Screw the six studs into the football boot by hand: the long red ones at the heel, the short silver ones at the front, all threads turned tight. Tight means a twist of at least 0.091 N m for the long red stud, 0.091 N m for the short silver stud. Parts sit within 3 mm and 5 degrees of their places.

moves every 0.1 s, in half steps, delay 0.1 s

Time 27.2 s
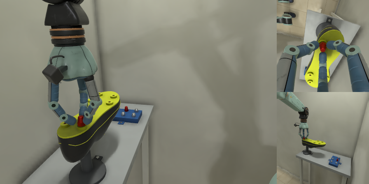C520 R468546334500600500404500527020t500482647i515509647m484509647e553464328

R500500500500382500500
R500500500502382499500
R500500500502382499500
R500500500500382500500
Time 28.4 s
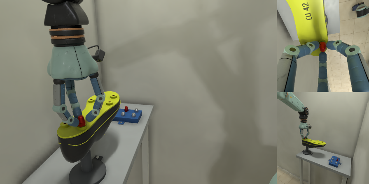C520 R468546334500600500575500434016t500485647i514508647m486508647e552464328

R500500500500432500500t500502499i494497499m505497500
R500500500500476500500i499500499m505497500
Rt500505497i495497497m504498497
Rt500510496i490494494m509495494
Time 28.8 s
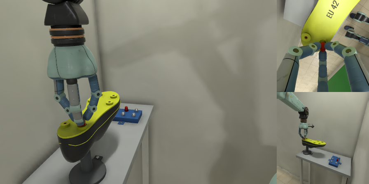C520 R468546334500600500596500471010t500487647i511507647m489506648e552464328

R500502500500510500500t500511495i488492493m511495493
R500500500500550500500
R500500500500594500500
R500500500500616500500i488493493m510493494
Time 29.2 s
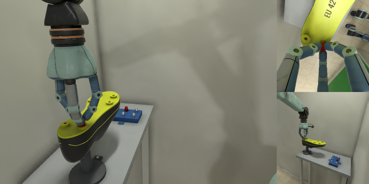C520 R468546334500600500585500447008t500489647i511505647m490507646e552464328

R502500499500618500500t500511495i486493492m512492493
R502500499500618500500t500512494i484492490m513491491
R500500500500618500500t500513494m514491491
R500500500500620500500
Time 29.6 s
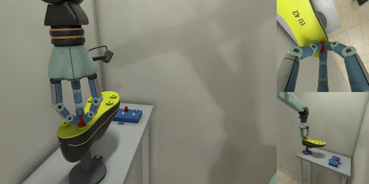C520 R468546334500600500512500401007t500489647i511505646m490506646e552464328

R500500500501620502500m513491491
R499500498501618502500
R499500498498618501500
R500500500498620501500
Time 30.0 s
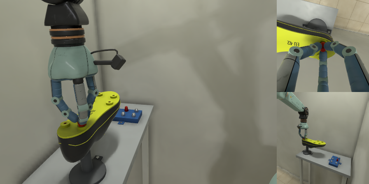C520 R468546334500600501429501429007t500489647i510505646m490506646e552464328

R500500500498618501500
R499500498500618500500
R499500498500620500500
R499500498500618500500
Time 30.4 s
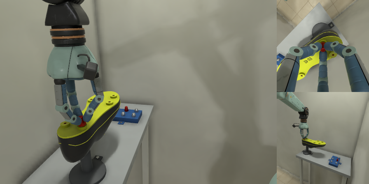C520 R468546334500600500401500511007t500489647i510505646m490506646e552464328

R500500500498618501500
R500500500500618503500
R500500500501620502500
R500500500500620500500
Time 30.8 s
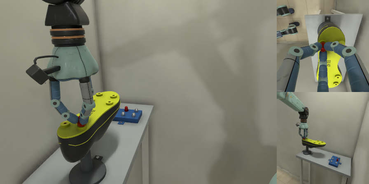C520 R468546334500600500447500585007t500489647i510506646m490507646e553464328

R500500500500618500500i484492491m513489491
R500500500500618500500
R500500500500620500500
R500500500500618500500
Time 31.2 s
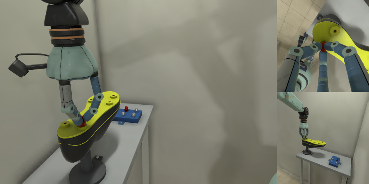C520 R468546334500600500534500594007t500489647i510506647m490506646e552464328

R500500500501618502500
R500500500501618502500
R500500500500610500500t500509495i487494493m510492493
R500500500500568500500t500503499i496498498m504497498
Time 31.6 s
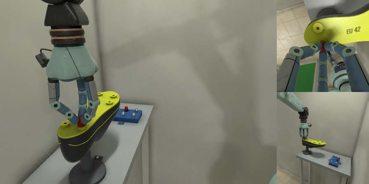C520 R468546334500600500594500533007t500489647i510506647m490506646e552464328

R500500500500514500500t500499500i501501500m499501500
R502500499500458500500t500497500i503502500m497502500
R500500500500416500500t500495500i504502500m496502500
R500500500500398500500t500492499i506503499m494503500
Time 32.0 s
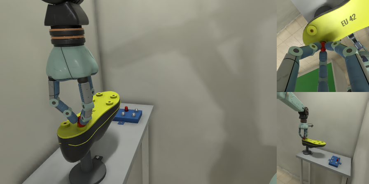C520 R468546334500600500593500537012t500487647i512507647m488508646e553464328

R500500500500396500500t500494499i504502499m496502500
R500500500500396500500t500497500i502502500
R500500500500396500500m499500500
R500500500500396500500t500501500
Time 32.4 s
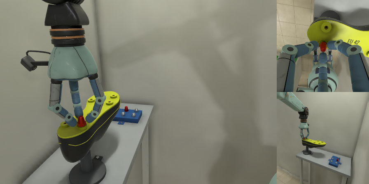C520 R468546334500600500540500592023t500480647i517510646m484510646e553464328

R500502500502396499500
R500504500502396499500
R500506500499396498500
R500510500499396498500
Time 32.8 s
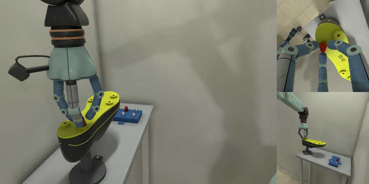C520 R468546334500600500463500593022t500481646i517510647m483510646e552464328

R500512500500398500500i500499500
R500510500500396500500
R501504502500402500500
R500502500500440500500
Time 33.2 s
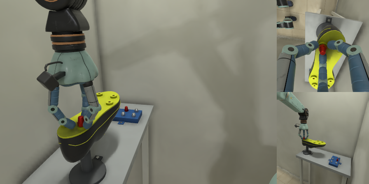C520 R468548334500600500408500539022t500481646i517509647m483510646e552464328

R500500500500480500500
hold
hold
hold
Rt500505500i495498500m504498500
